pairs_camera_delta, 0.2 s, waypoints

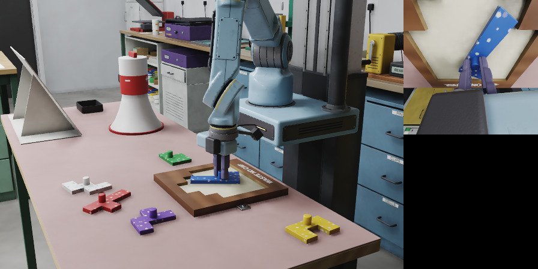R 51 92 1120, 1 96 28, -63 -21 75, 15. Base. Camera 446, -1 -96 -29

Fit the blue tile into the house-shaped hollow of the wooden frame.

position x=+1 y=-20 z=-7 rotation rx=-0.1 ry=-0.7 rz=-0.2 grip=-15 | base forward=+0 left=+0 turn_left=+0.0
